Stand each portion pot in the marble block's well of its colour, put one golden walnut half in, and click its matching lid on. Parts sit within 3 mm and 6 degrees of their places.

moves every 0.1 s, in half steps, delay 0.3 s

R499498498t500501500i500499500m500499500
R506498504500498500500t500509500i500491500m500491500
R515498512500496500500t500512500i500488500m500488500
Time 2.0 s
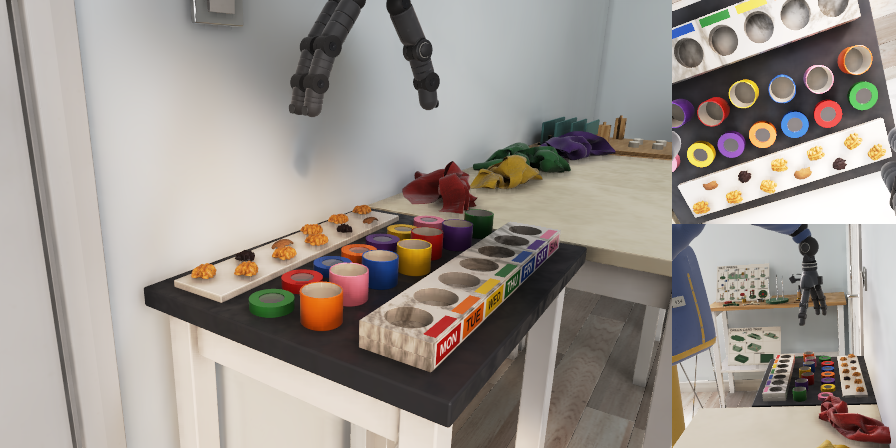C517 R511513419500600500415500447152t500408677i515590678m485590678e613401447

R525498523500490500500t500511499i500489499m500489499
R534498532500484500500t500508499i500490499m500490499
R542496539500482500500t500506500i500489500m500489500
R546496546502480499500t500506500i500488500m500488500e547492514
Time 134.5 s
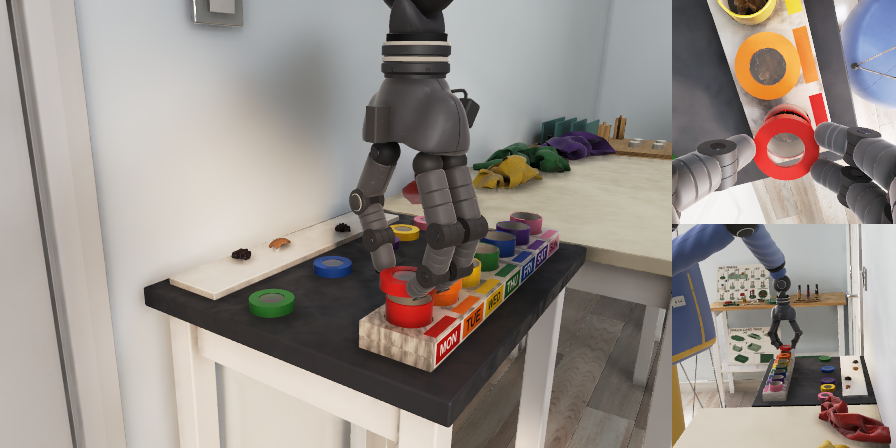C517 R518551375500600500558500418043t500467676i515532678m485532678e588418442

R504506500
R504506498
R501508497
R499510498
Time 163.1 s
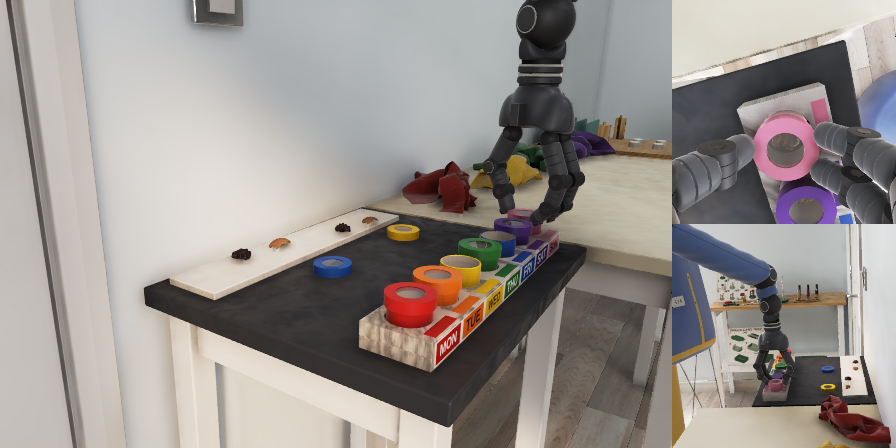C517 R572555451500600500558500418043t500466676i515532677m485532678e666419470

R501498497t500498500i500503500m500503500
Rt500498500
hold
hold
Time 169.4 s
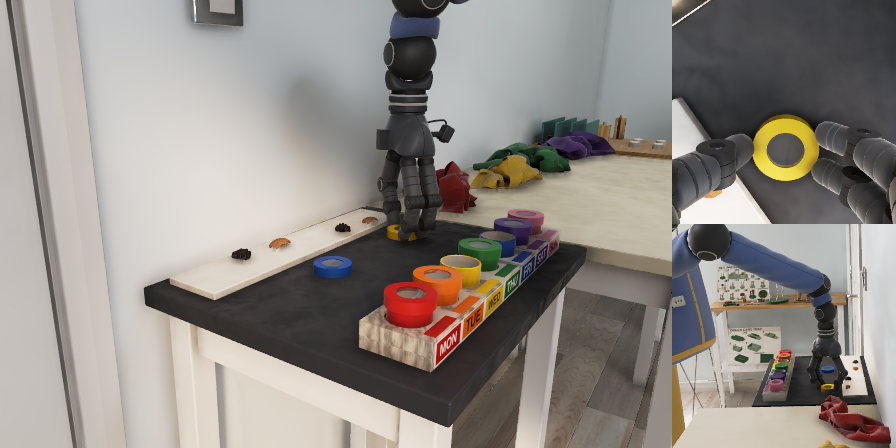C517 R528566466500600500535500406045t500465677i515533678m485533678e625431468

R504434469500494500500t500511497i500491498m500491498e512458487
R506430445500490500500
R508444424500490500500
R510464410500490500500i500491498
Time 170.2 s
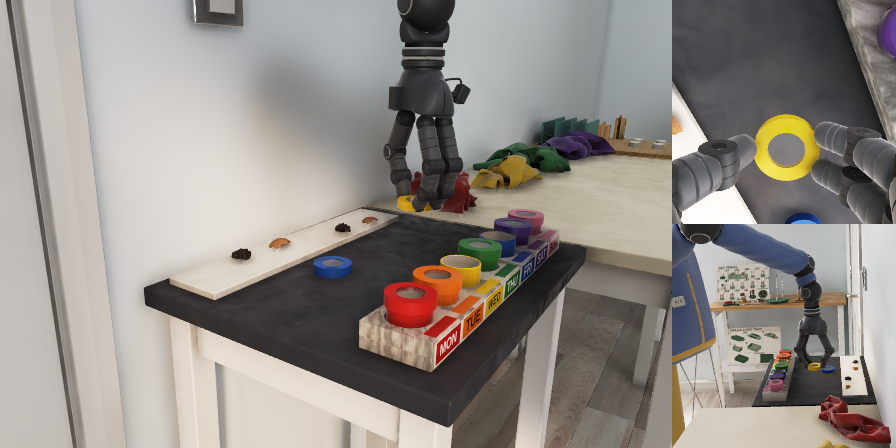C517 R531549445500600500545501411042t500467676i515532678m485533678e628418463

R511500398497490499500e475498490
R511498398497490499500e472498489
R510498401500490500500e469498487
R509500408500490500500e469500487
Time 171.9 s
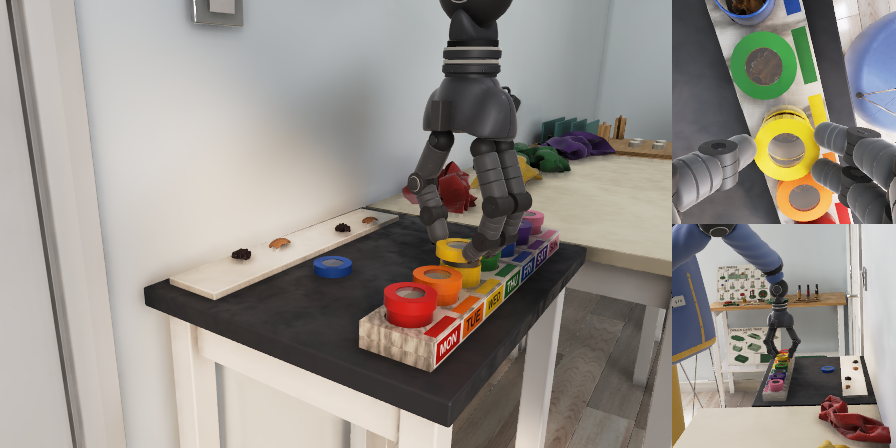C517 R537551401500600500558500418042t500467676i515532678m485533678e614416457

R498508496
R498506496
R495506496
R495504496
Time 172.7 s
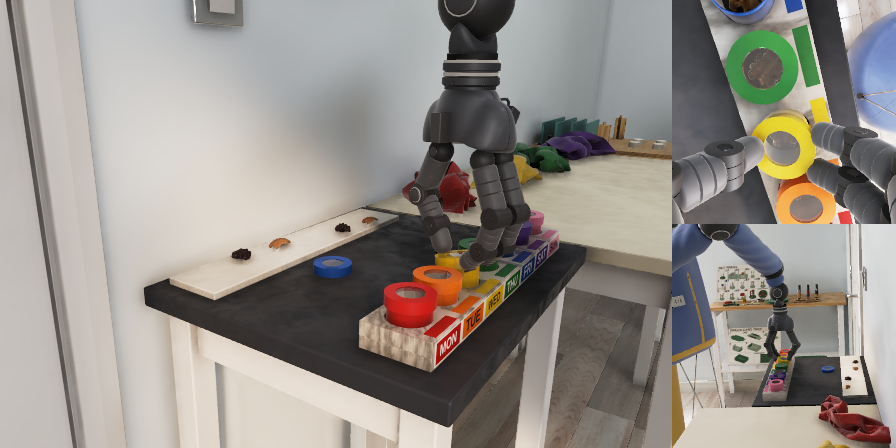C517 R537554400500600500558500418031t500475674i515529677m485528677e613418458

Rm500495499
hold
Rt500504499i500495499m500496500
R499500498t500502500i500498500m500499500
Rt500499500i500501500m500501500
R499498498t500498500i500502500m500502500
Rt500496500i500503500m500503500
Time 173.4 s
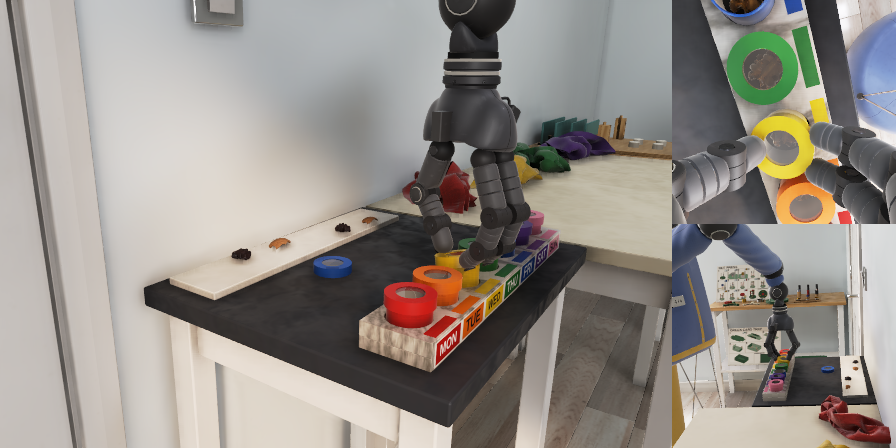C517 R537554401500600500558500418031t500475675i515528677m485528677e613418458

R499500498t500495500i500504500m500504500
Rt500490501i500506500m500506500
Rt500490501i500504500
Rt500492501
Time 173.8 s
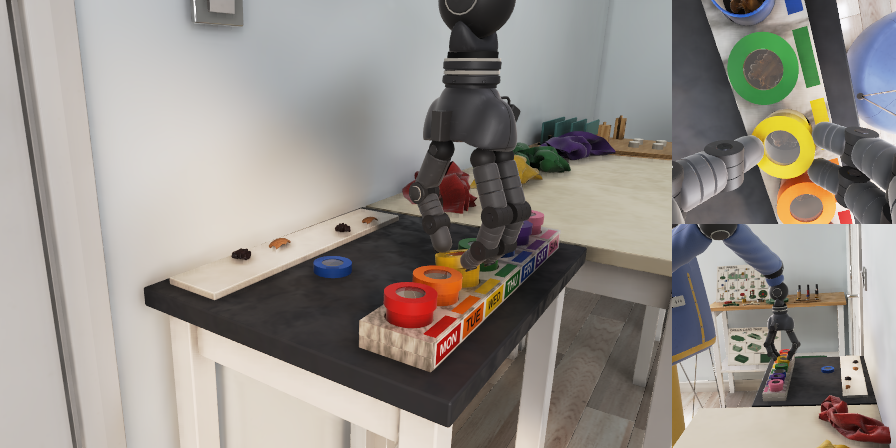C517 R537554401500600500558500418037t500471675i515532678m485531677e613418458

Rt500497501m500501501
R501496497
R501490497t500501500
R499486498t500506500i500494500m500494500
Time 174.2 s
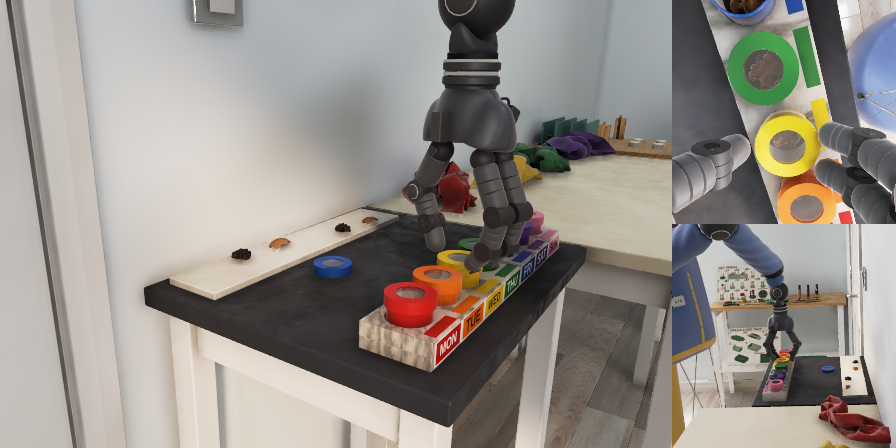C517 R537554401500600500558500418051t500462676i515535678m485536677e613418458

R498486496t500512500i500489501m500488500
R498488496t500512500i500489500m500488500
Rt500512500i500489500m500489500
R499496498t500503499i500497499m500497499
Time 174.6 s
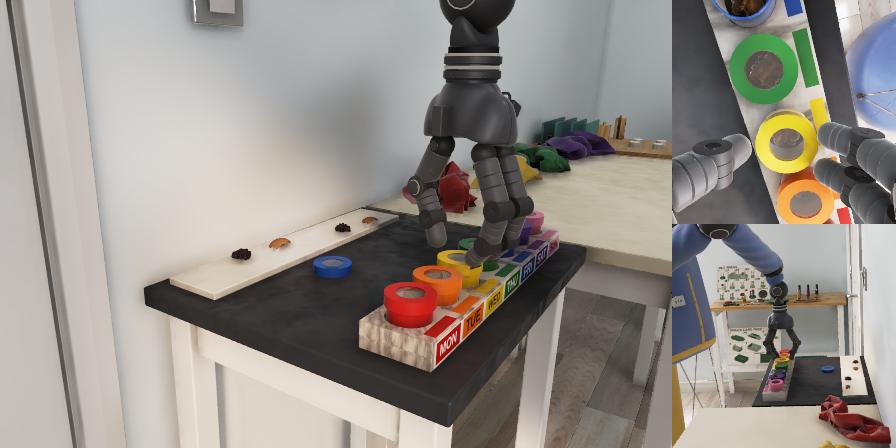C517 R537552401500600500558500418041t500467677i515531678m485531678e614417457

Rt500501500i500499500m500498500
Rt500505500i500496500m500495500
Rt500504500i500496500m500496500
Rt500504500i500496500m500496500
Ri500499500
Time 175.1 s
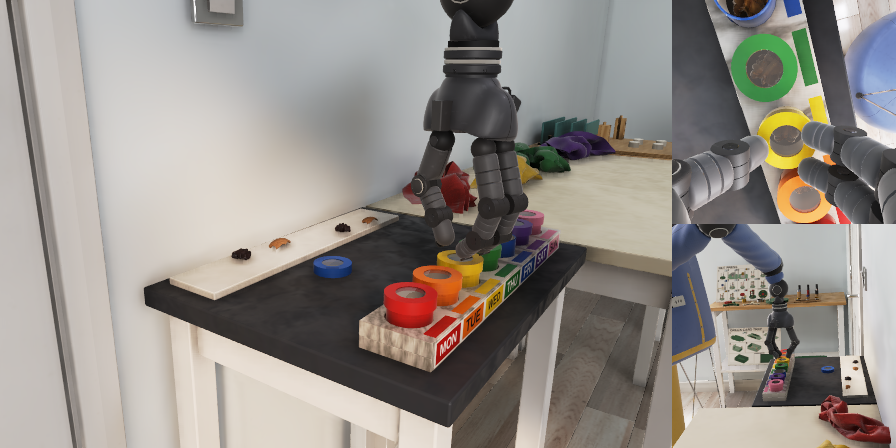C517 R537551401500600500558500418024t500476676i515523678m485522678e614416457

Rt500505498i500497499m500496499
Rt500501500i500500501m500499500
Rt500503499i500497499m500497499
R499500498t500498501i500501500m500501500
R499504498i500499500
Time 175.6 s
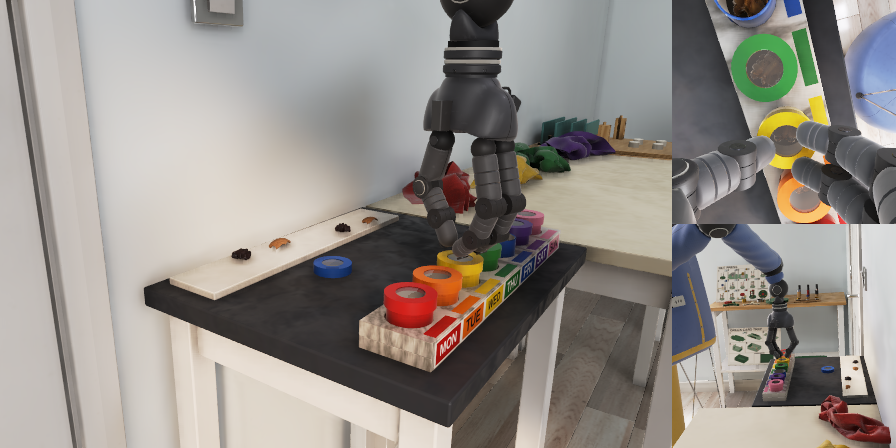C517 R537551401500600500558500418012t500483676i515518678m485516678e614416457

R498508496m500501501
R498510496
R498512496
R498518496
R498520496
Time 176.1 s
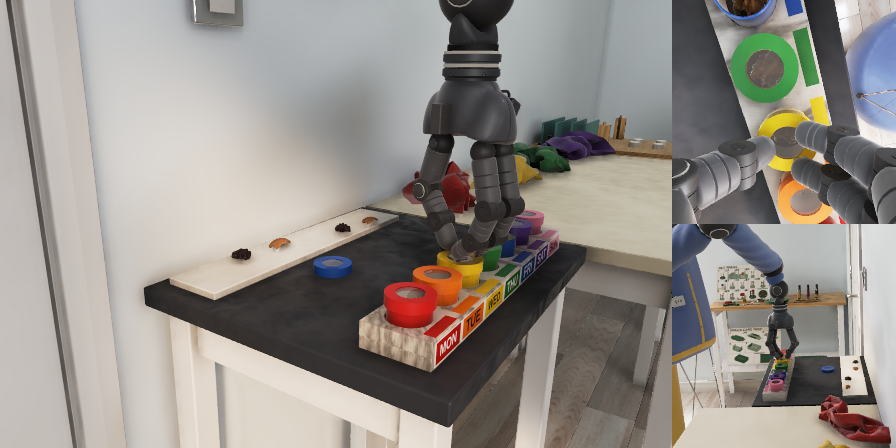C517 R536552401500600500558500418013t500482676i515517678m485517678e614417458

R498520496t500499501i500501501
Rt500502500i500499500m500498500
Rt500505499i500497499m500496499
Rt500506498i500495499m500495499
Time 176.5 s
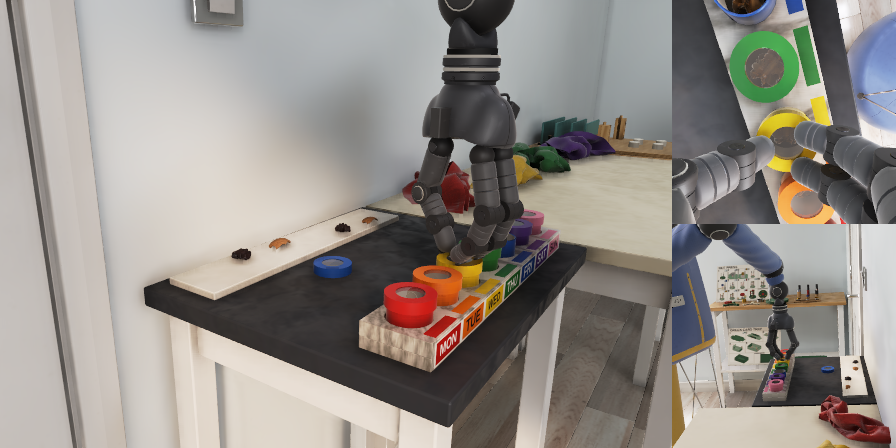C517 R536553401500600500558500418013t500481676i515517677m485517678e613418458

R501514497t500506498
R502498495t500506498i500496499m500495499
R501484497t500502500i500499500m500498500
R501476497t500491501i500509501m500508501e510482497
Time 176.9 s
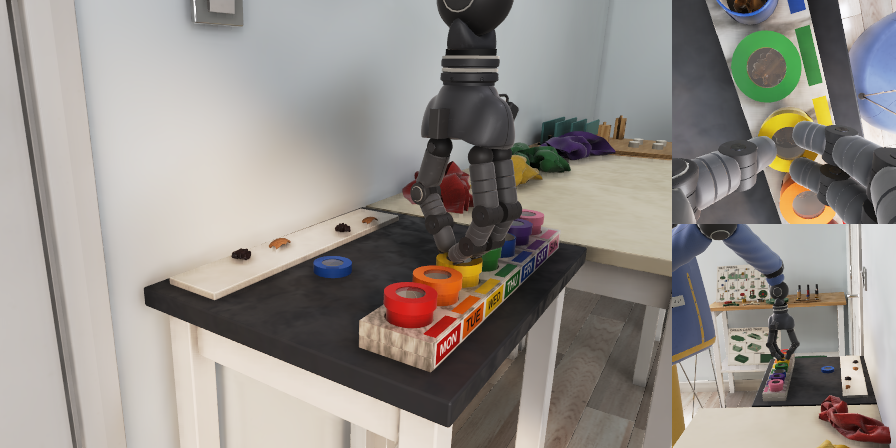C517 R536553401500600500558500418007t500485675i515514676m485514677e613418458

R496474500t500478503i500521502m500521502
R480480510500502500500t500474502i500523501m500523501
R463488524499504498500i500518501m500519501
R443494538499506498500
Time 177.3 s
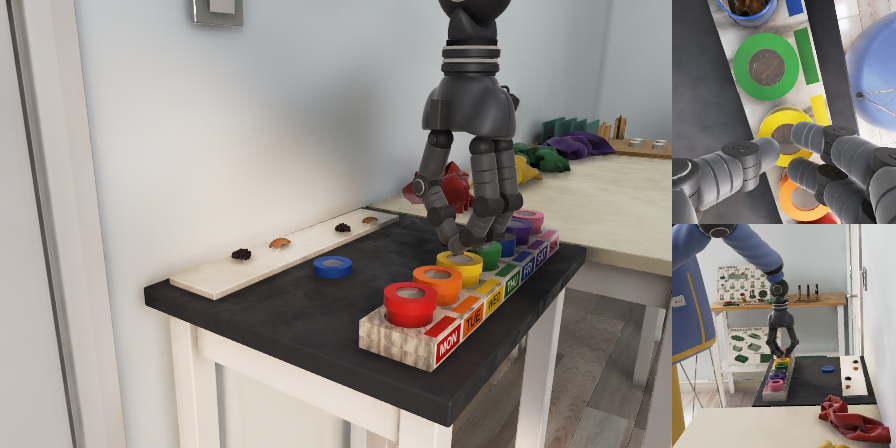C517 R536549401500600500558500418020t500478675i515521677m485520677e614415457

R428498548500508500500m500505500e471512492
R421500552500510500500e465512489
R419502552500510500500e461518489
R420510554501510502500e458524488
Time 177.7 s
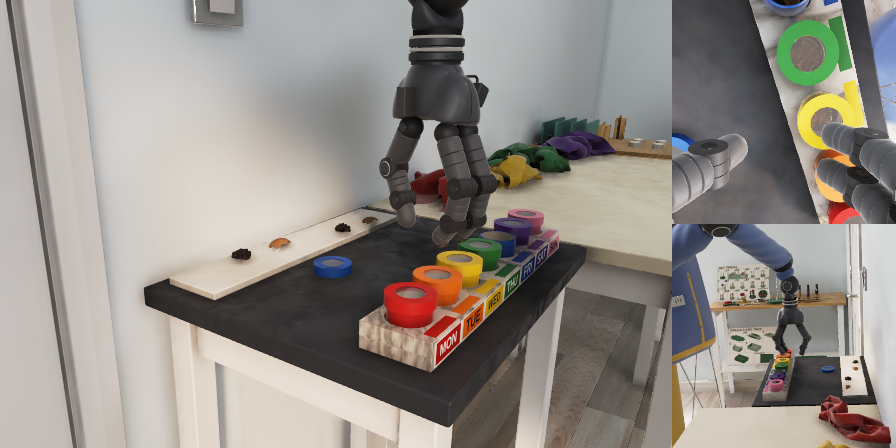C517 R524548409501600499554498416056t500460676i515538678m485538678e610416455

R427522551501510502500
R436540542501510502500
R451554532503508501500
R474552515503506501500
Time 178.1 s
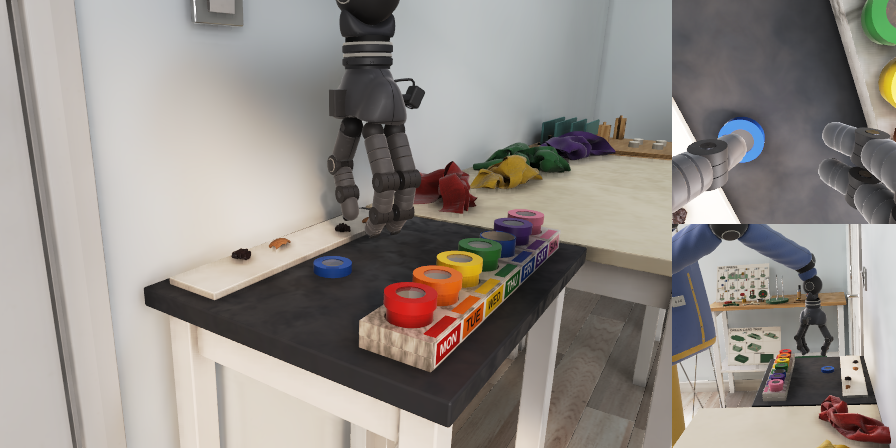C517 R507551421502600497547497412057t500459676i515539678m485539678e601421452

R490536503
R499516498
hold
hold
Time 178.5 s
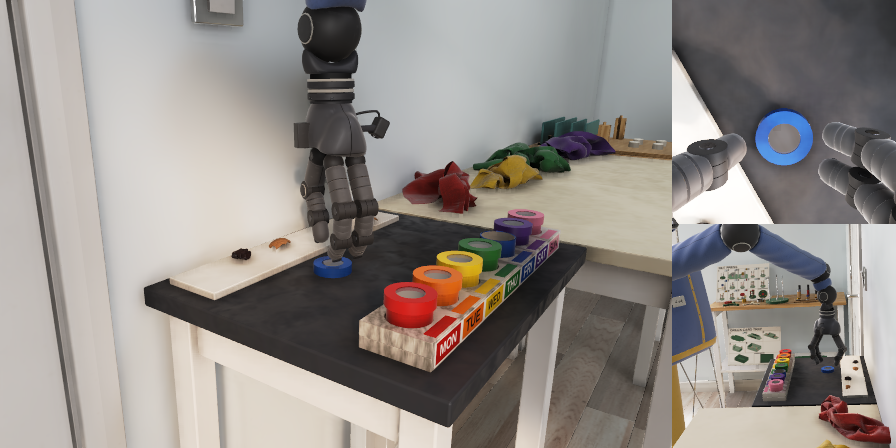C517 R500562426502600498543497410057t500459676i515539678m485539678e594429452

hold
R499510498
R499520498t500504500i500495500m500496500
R498520496t500505500m500495500
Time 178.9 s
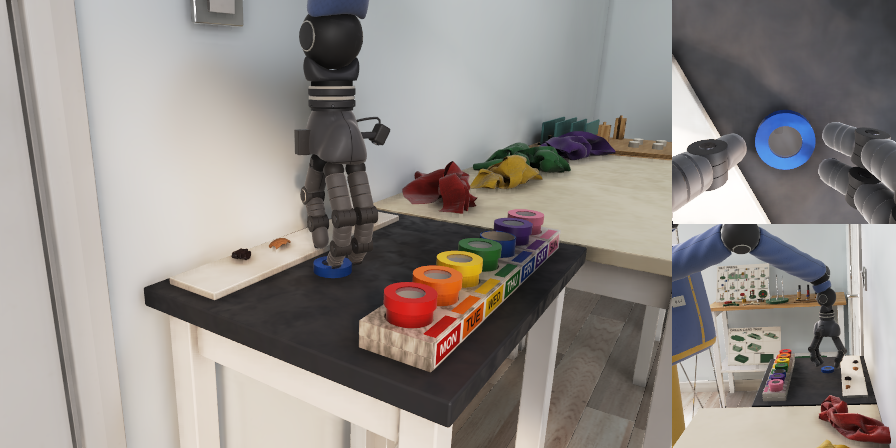C517 R500562426501600498543498410057t500459676i515539678m485539678e594430452

R498514496t500505500i500495500m500495500
R501506497t500505500i500495500m500495500
Rt500505500i500495500m500495500
Rt500501500i500499500m500499500
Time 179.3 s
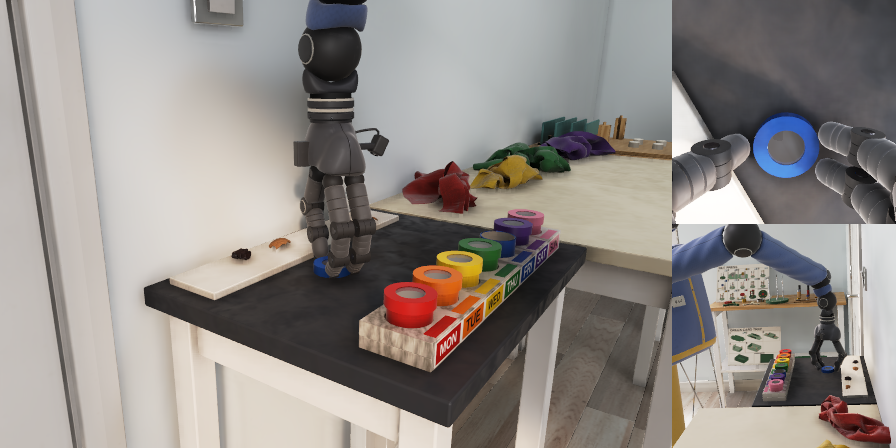C517 R499566426501600498543498410048t500464677i515534678m485535678e593433453

Rt500504499i500497499m500497499
R499496498t500509497i500493498m500495498
R502478499t500511497i500491498m500493498e503486496
R508454498500498500500
R528434497500494500500t500511498i500491498m500492499
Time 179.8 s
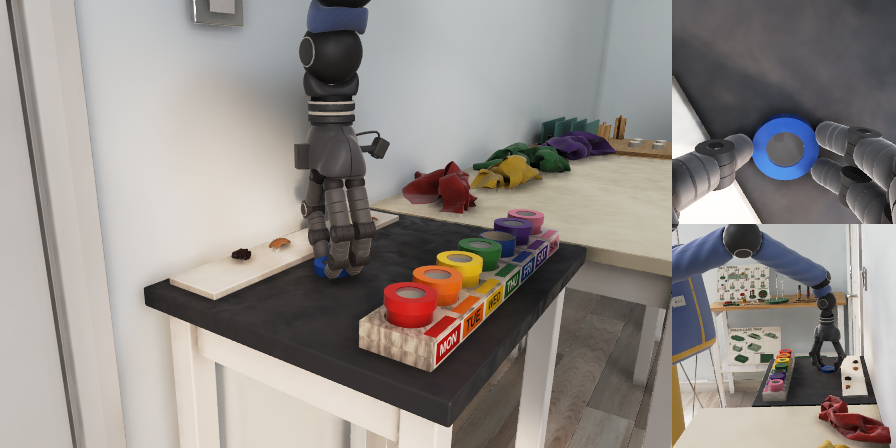C517 R500567426501600498543498410045t500465677i515533678m485532678e593433453

R552430496500492500500
R572444495500492500500
R586464497500492500500m500492498e572466522
R595482497500492500500e575476525
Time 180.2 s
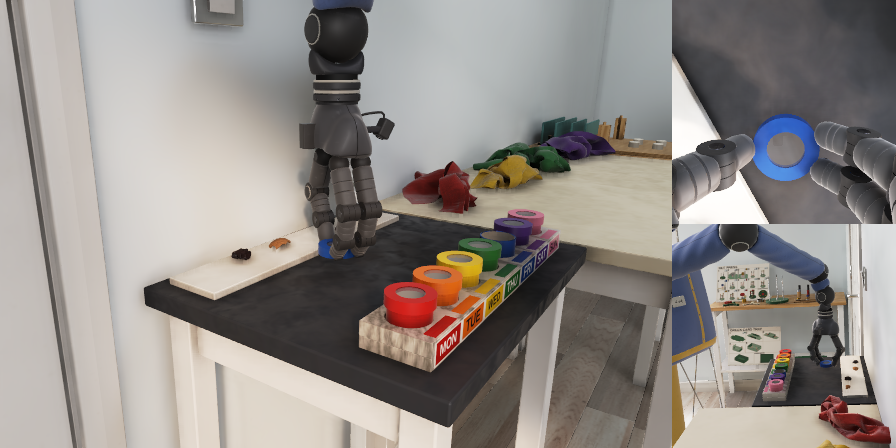C517 R504556426501600498546498411043t500466676i515532678m485532678e602423454

R597492496499492498500e574486527
R598498495499492498500e574492527
R598498495502494499500
R594496495502494499500
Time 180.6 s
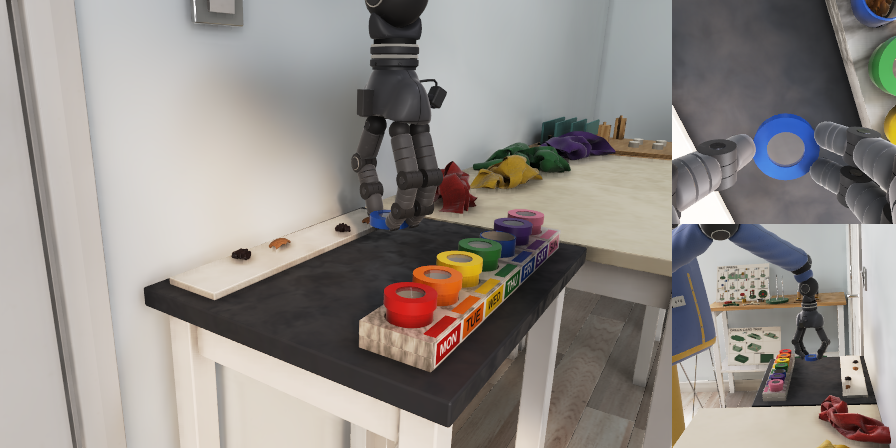C517 R524549426500600499551499414043t500466677i515532678m485532678e619417460

R588498496499492498500
R570504496499494498500
R546508497e533502508
R519504497
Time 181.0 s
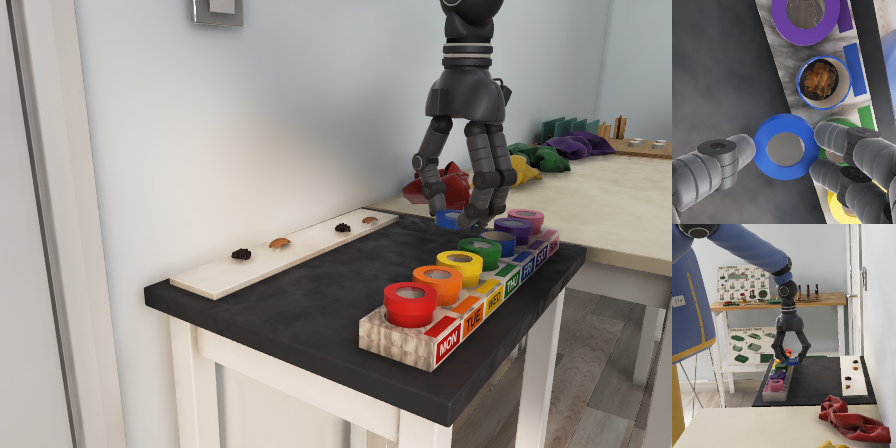C517 R545549425499600500556500417043t500466677i515532678m485532678e637415465

R505498497
hold
R499498498
hold
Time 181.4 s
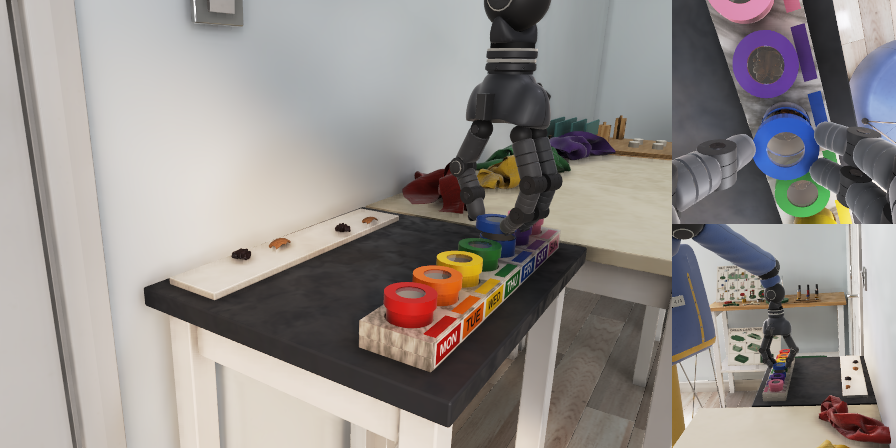C517 R554551425500600500557500418043t500466677i515532678m485532678e641415466

R500502500
R503506501
R503508501
R503506501
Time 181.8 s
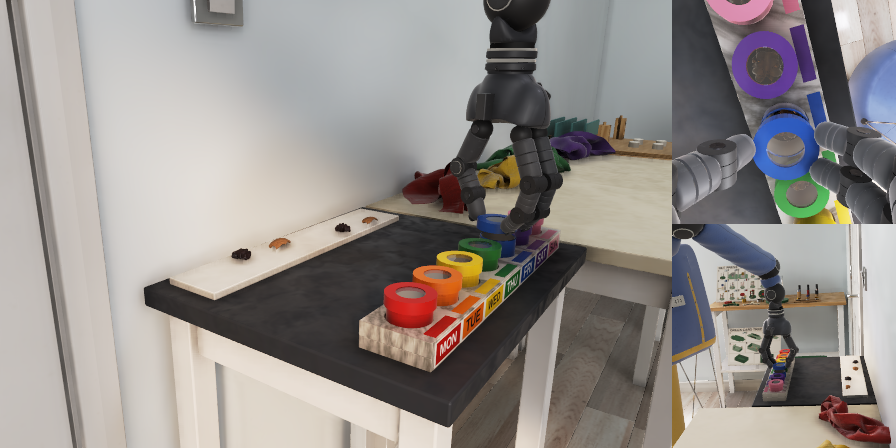C517 R554551425500600500557500418043t500466677i515532678m485532678e641415466

R502508499
R501510497
R501510497
R499506498
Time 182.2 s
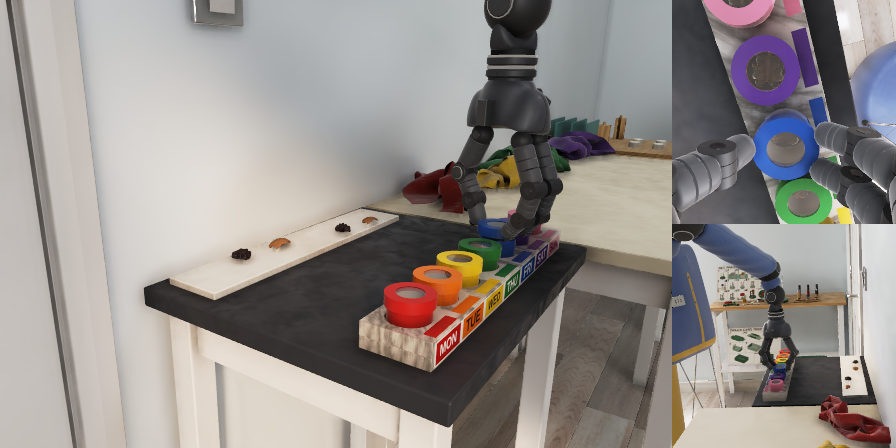C517 R555553426500600499557500418043t500466677i515532678m485532678e641417467

R498506501
hold
R499498498
hold
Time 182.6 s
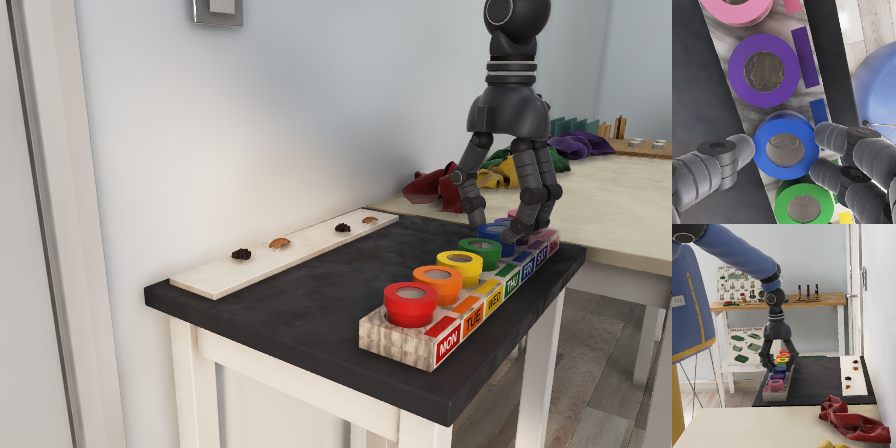C517 R555554426500600499557499418043t500466677i515532678m485531678e641418467

hold
hold
hold
hold
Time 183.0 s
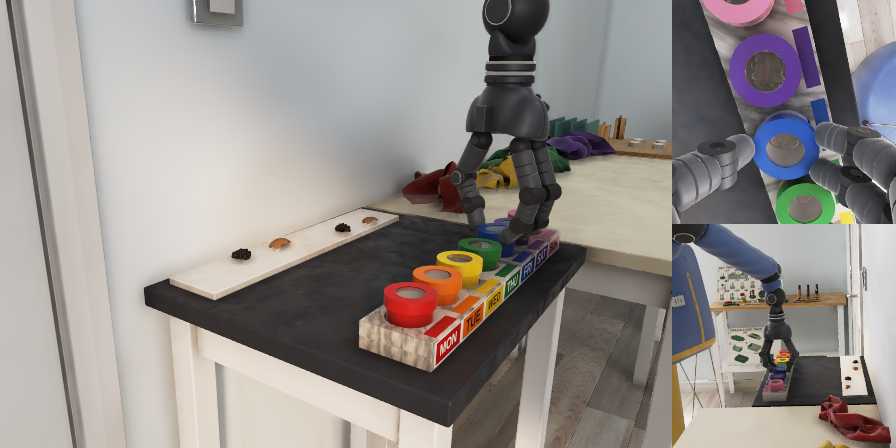C517 R555554426500600499557499418043t500466677i515532678m485531678e641418467

R501492497t500509498i500493499m500494499
R501484497t500502499i500499500m500499500
R499482498t500506498i500496499m500496499
R498484501t500511497i500492498m500493498
Rt500513497i500491498m500491498
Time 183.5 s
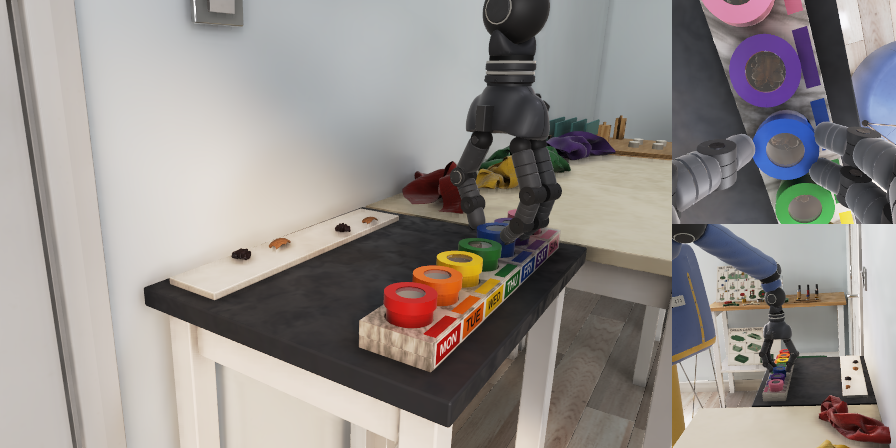C517 R555553426500600499557499418043t500466677i515532678m485532678e641417467

R497496499t500512497
hold
Ri500491498
hold
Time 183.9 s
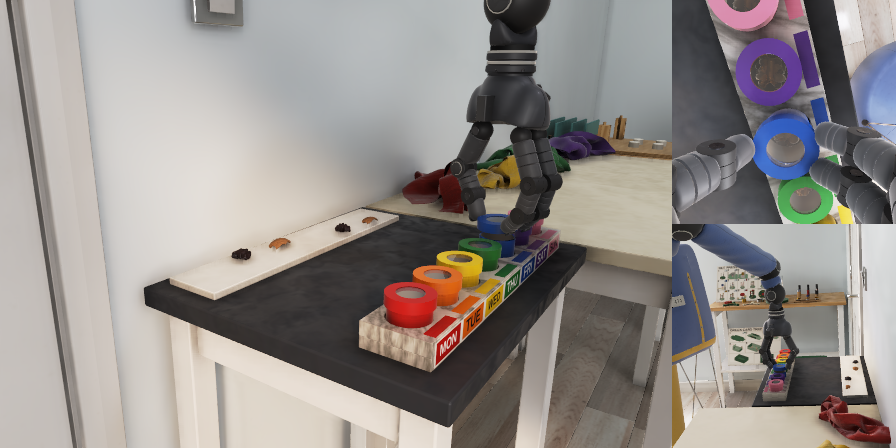C517 R555551427500600499557500418043t500466676i515532678m485532678e642416466

R500500496
R501504497
R499510498
R497512499
R499514498
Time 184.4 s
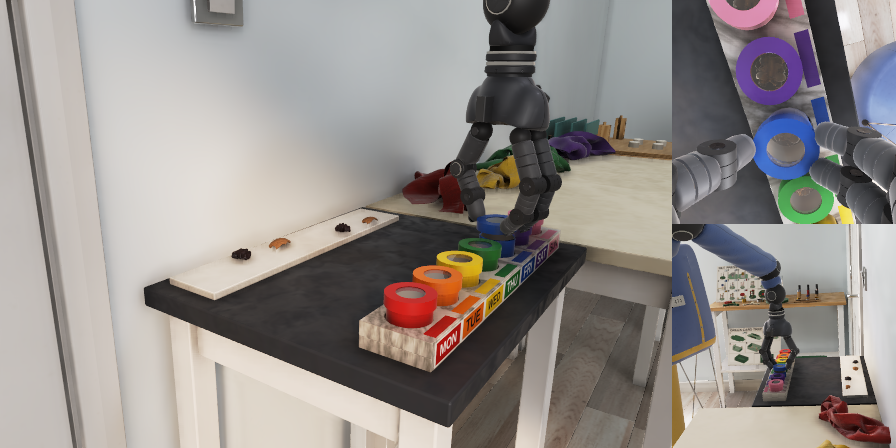C517 R554552427500600500557500418043t500466676i515532678m485532678e642416467

R501514497
hold
hold
hold
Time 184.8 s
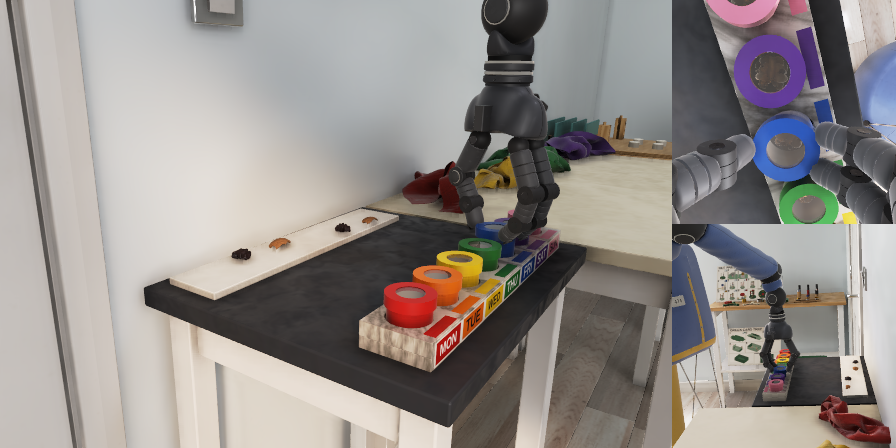C517 R554554427500600499557500418043t500466676i515532678m485531677e641418467

R501508497
R501510497
R501512497
R501512497
hold
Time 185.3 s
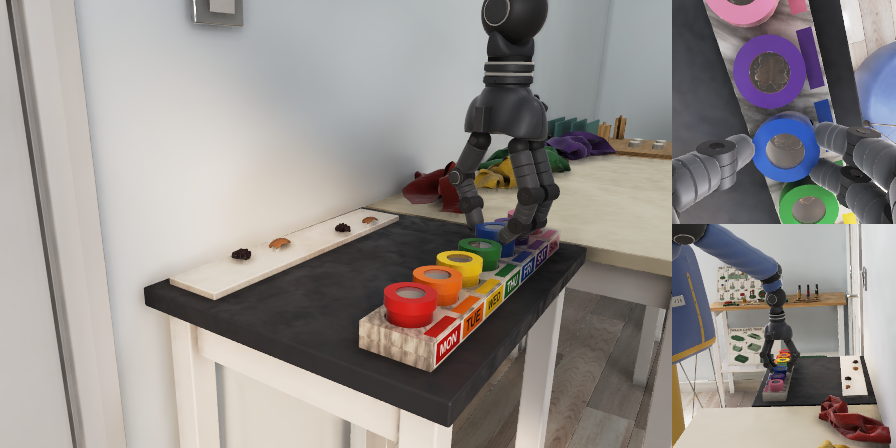C517 R554555427500600499557499418043t500466676i515532677m485531677e641419467

R501510497
hold
hold
R501510497
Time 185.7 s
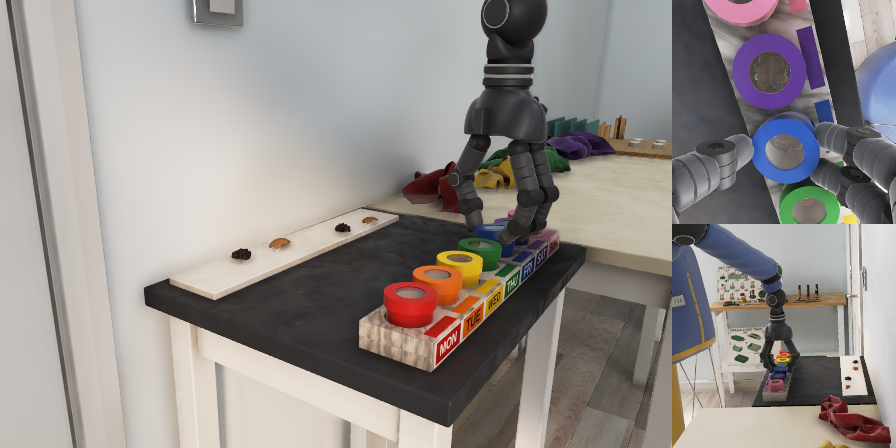C517 R554555427500600499557499418043t500466676i515532677m485531677e641419468

R501512497
R501514497
R501514497
hold
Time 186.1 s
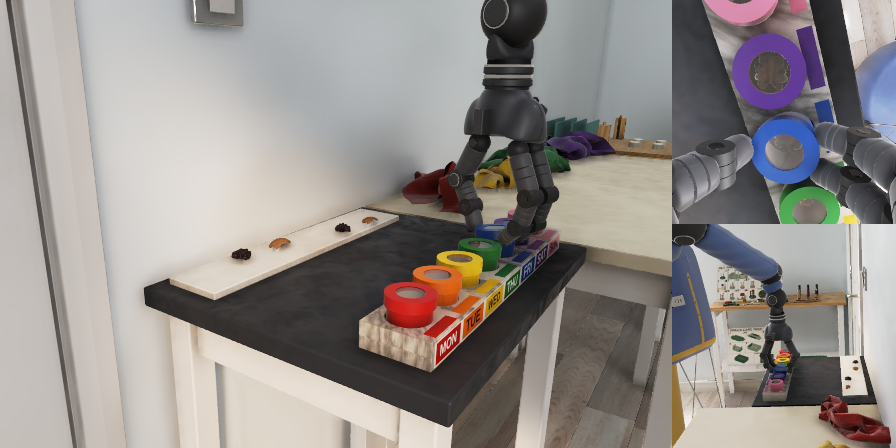C517 R554555427500600499557499418043t500465676i515532677m485531677e641419468

hold
R501514497
R501516497
R501516497
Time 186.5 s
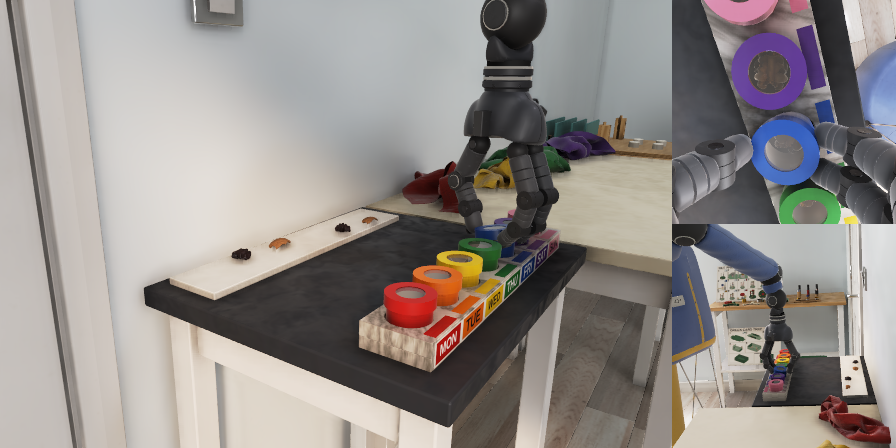C517 R554556427500600499557499418043t500465676i515532677m485531677e640420468

R501516497
hold
hold
R501506497
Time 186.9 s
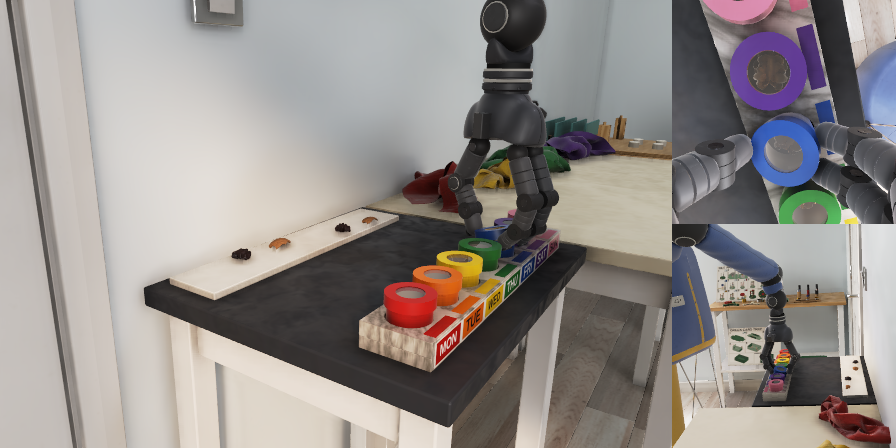C517 R554557427500600499557499418042t500467676i515532678m485532677e640421468

R499508498e499504503
R500508500e498504501
R500508500
hold
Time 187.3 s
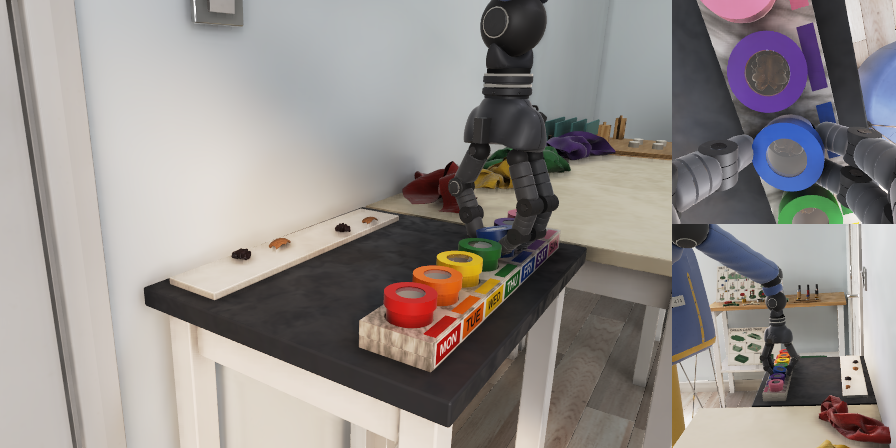C517 R554558427500600499557499418041t500468676i515532678m485531677e640421468

hold
R501478497
R501454497t500508498i500490498m500491498
R501454497
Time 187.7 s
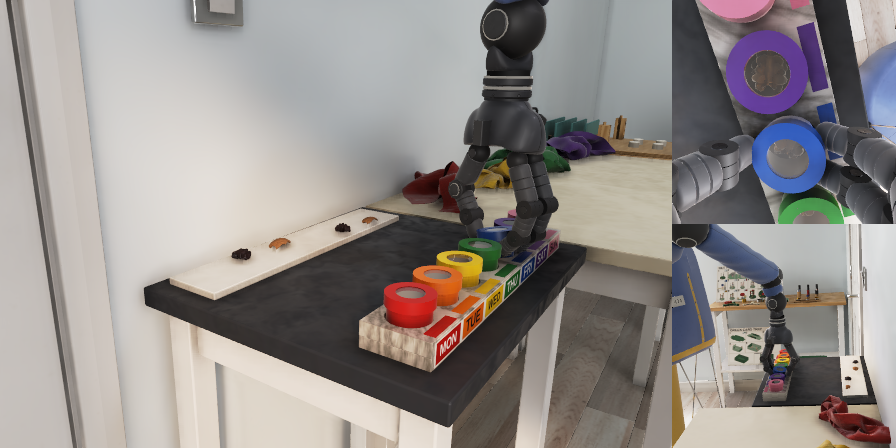C517 R554559427500600499557499418040t500469676i515532678m485531677e639421468

R500466496
R498482496
hold
hold
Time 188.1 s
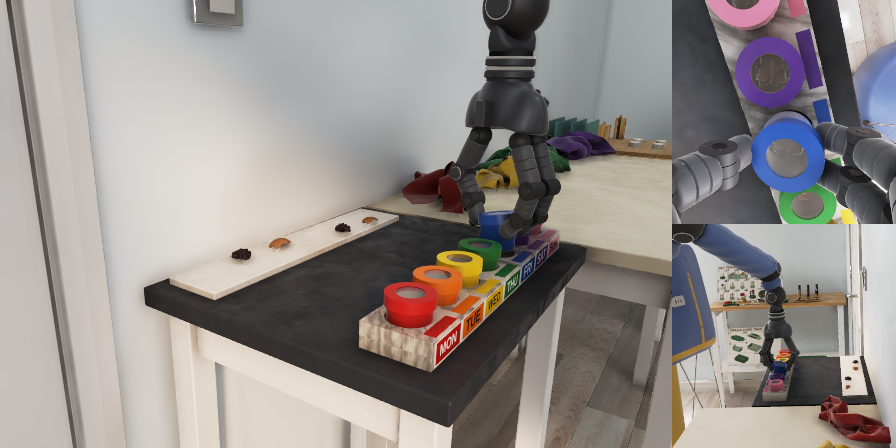C517 R555551427500600500557500418041t500468676i515532678m485531678e643416466

hold
hold
R500504496
R499512494e495506503
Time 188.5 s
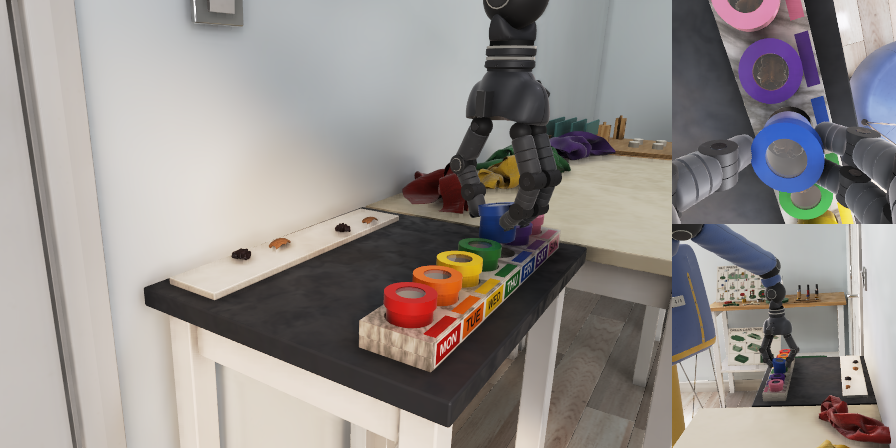C517 R554550427500600499557500418041t500468676i515532678m485531678e643416466

R499516494
R500512496
R501506497
hold
hold
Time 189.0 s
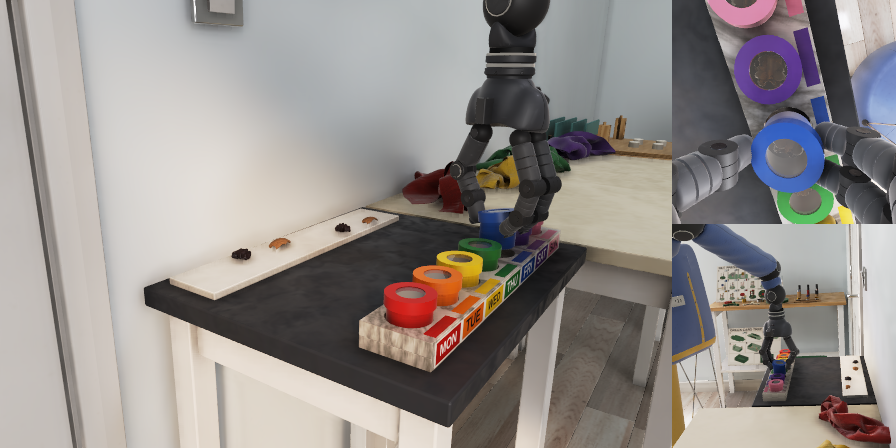C517 R554553426500600500557500418041t500468676i515532678m485531678e641417467

hold
R499502498
R499504498
R499506498
R501508497
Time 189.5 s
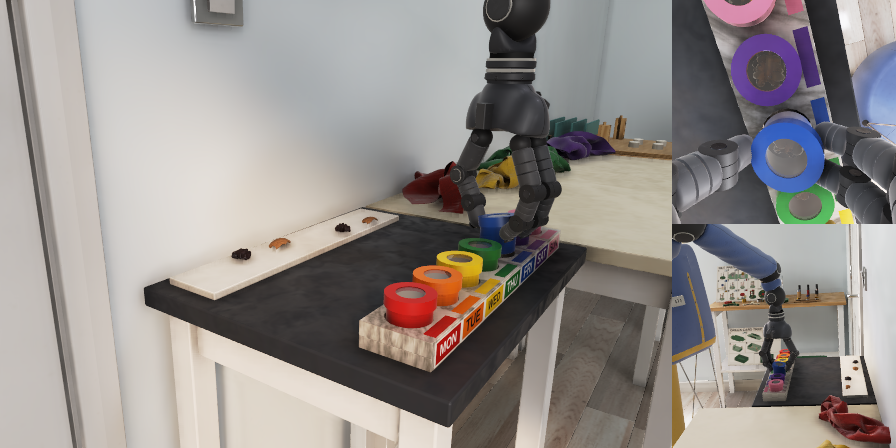C517 R554553426500600500557500418041t500468676i515532678m485531678e641417467

R501508497
R499508498
R499508498
R499510498
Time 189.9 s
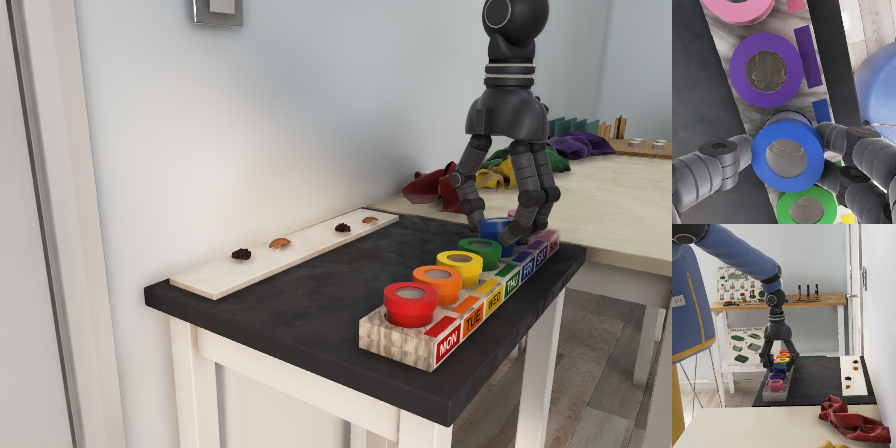C517 R555556426500600499557499418041t500468676i515532678m485531678e640419467

R501508497
R500504496t500508499i500491498
R498502496t500504499i500496499m500496499
Rt500500499i500501500m500501500
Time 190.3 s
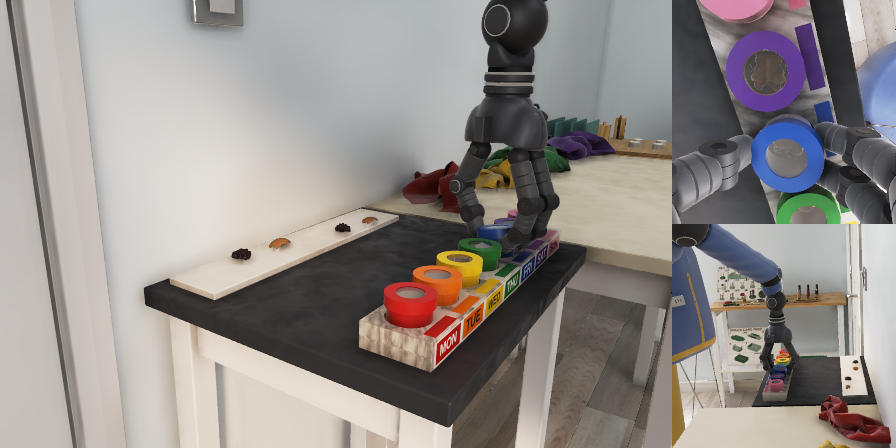C517 R554558426500600499557500418041t500468676i515532678m485531678e640421468

Rt500499500i500502500m500502500
Rt500498500i500503500m500503500
Rt500496500i500504500m500504500
Rt500492500i500508500m500508500
